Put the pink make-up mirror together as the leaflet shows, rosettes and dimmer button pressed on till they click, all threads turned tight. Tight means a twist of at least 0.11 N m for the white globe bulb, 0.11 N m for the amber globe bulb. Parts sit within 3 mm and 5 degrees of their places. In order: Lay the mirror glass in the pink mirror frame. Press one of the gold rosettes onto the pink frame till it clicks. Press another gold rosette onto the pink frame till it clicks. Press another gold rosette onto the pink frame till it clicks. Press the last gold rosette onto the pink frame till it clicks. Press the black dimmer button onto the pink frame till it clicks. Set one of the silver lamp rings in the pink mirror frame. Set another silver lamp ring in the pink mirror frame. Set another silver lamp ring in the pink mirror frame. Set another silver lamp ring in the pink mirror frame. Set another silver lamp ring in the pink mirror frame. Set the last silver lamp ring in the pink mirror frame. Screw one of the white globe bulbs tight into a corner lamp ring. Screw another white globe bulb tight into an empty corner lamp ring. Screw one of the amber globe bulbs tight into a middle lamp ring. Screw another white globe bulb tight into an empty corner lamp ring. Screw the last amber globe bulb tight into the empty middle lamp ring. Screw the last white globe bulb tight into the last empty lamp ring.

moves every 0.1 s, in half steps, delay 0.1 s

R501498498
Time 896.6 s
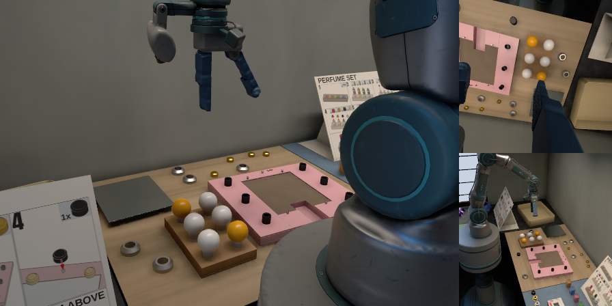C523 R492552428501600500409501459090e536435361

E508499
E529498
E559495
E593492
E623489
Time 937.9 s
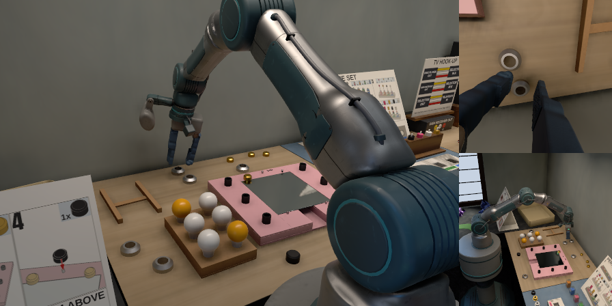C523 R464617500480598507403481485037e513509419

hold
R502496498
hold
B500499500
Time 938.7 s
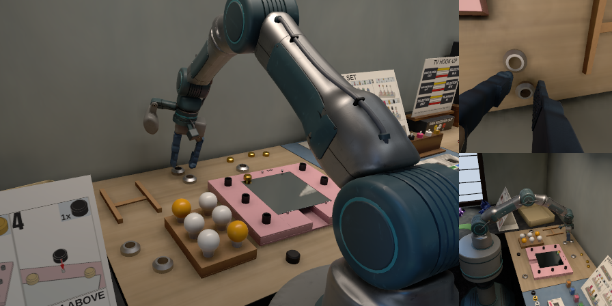C523 R470619503480598507403481485037e519509422

B505444500
B505438500
B505435500
B506435500
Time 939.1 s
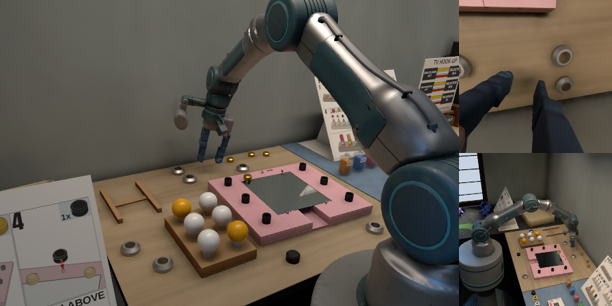C523 R494619517480598507403481485037e540509434

B506438500
B505445500
B503455500
B502467500
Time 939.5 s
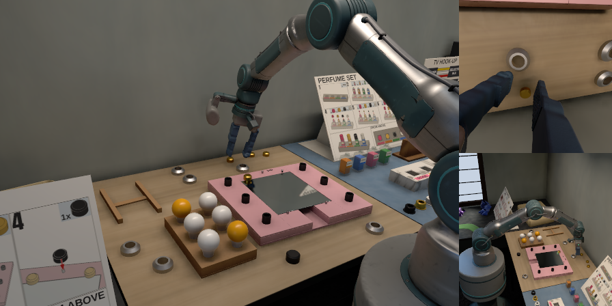C523 R513619527479598507403481485037e560509445

B502481500
hold
R496498498
hold
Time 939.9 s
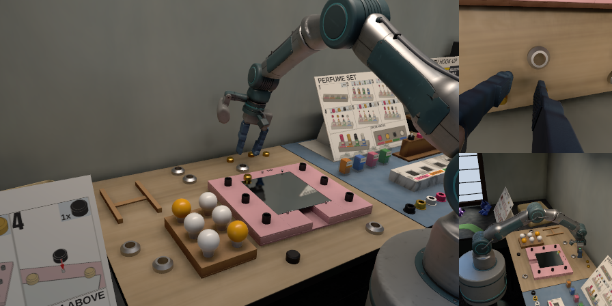C523 R515619529480598507403481485037e564509448

hold
hold
hold
hold
R480490504500480500500
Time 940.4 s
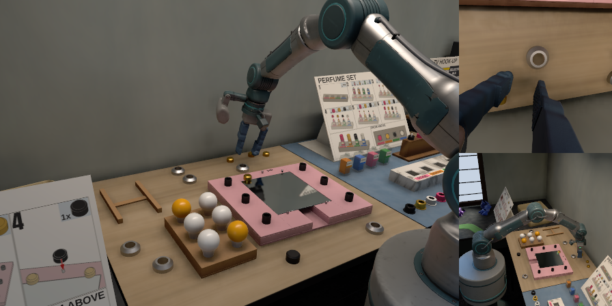C523 R515619529480598507403481485037e564509448

R459482510500460500500
R443480514500448500500
R445486514500450500500
R465504509500466500500
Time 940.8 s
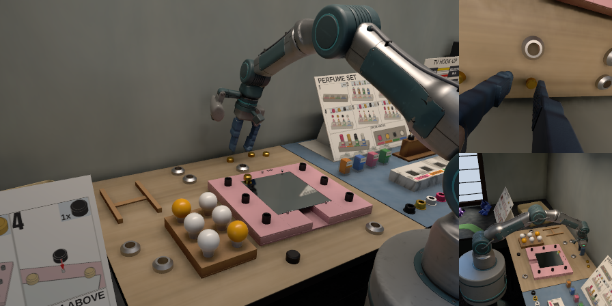C523 R506616532479598502410481460037e559520451

R486520503500484500500
R498518499
hold
hold
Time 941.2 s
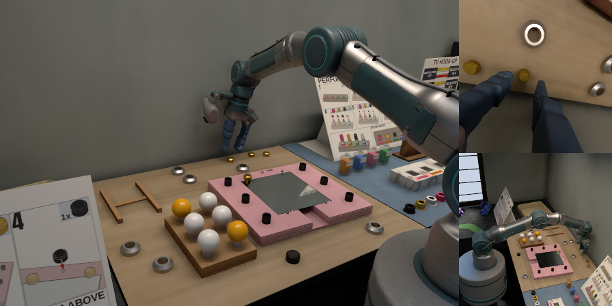C523 R503619533479598499416481450037e558525452

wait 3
R504498497
hold
R504496497
hold
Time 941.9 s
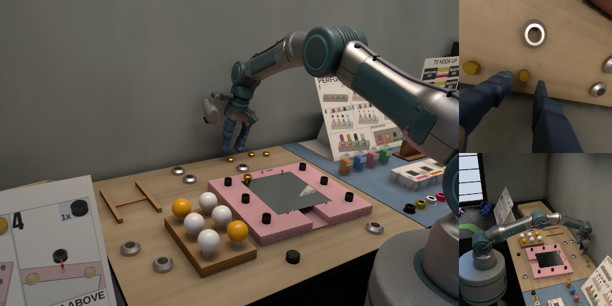C523 R503619533479598499415481450037e558524452

hold
R505522498
R506544497
R506552497
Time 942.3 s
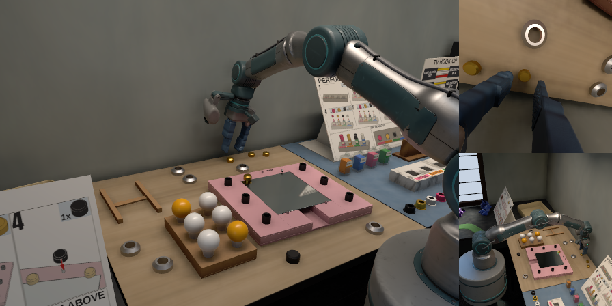C523 R504622533479598499415481450037e558527453

R503536499
R503518499
hold
R499506497500500500491
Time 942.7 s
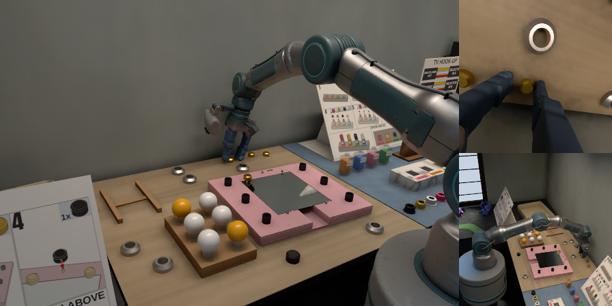C523 R504628533479598499415482450036e557529454

hold
hold
hold
R499502497501500503472
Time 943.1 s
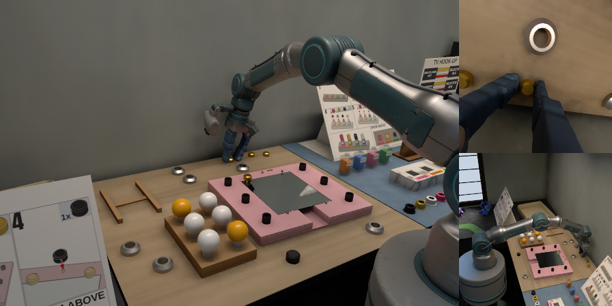C523 R504628533480598499415482450027e557529454

hold
R500500496
R500500496499500502500
hold
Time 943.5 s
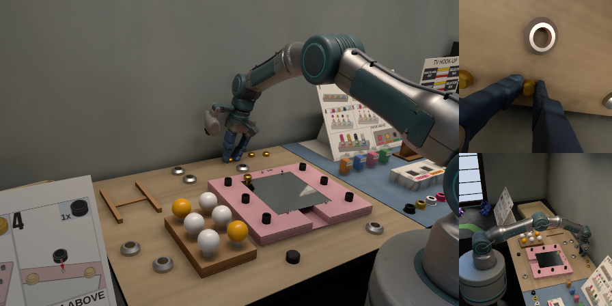C523 R504628533479598500415481450021e558529454

hold
R502470496
R504440493
R510426476500498500500
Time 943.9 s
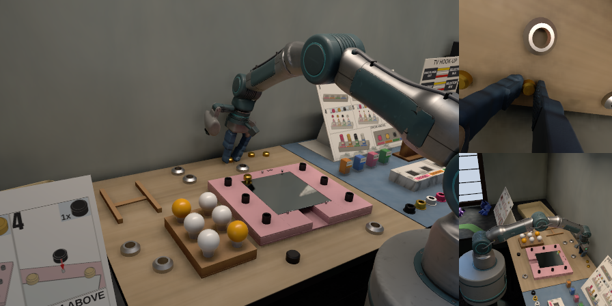C523 R504626533478598499415481450021e558525453

R521442450500496500500
R529464423500494500500
R538478403500494500500
R541488392498492499500
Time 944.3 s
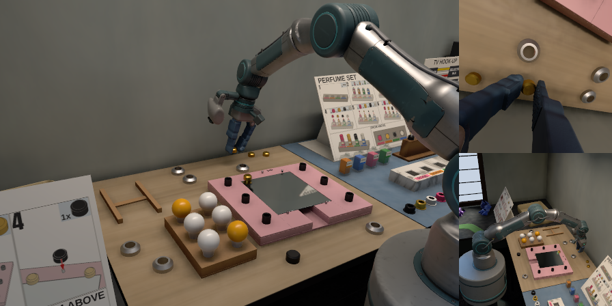C523 R509615519478598499417481447021e562505444

R543490391498492499500
R543492391498492499500
R544492391498492499500
R543490393498492499500
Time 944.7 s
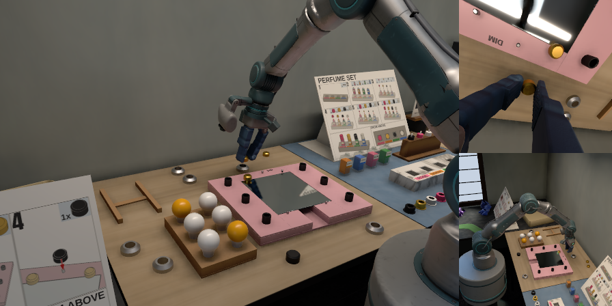C523 R517614499478598498420481443021e566489433

R543490392498492499500
R543492392497490501500
R541492393497490501500
R542492392498492499500
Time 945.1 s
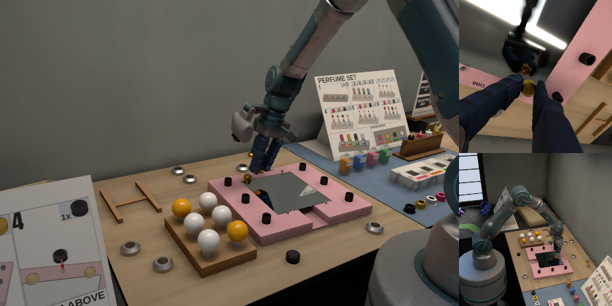C523 R525613477478597497424481438021e571478421

R542490392498492499500
R543492392498492499500
R542492396497492500500
R537498405497492500500
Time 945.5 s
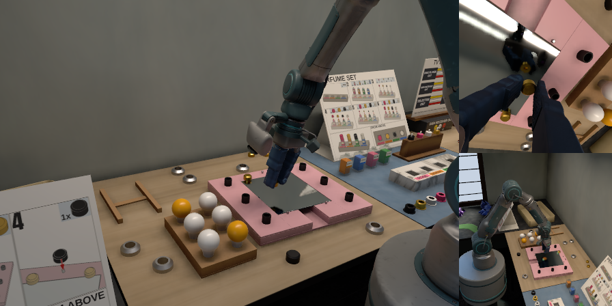C523 R534611455478598495427481434021e576469410

R533504418498494499500
R521516450498496499500
R510524479
R501520498
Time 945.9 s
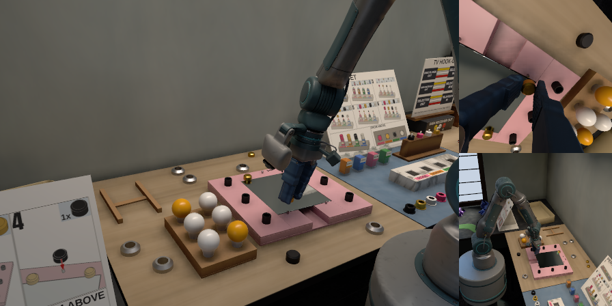C523 R539613442479598494430480432021e577467407

R500508500
hold
hold
R501504498
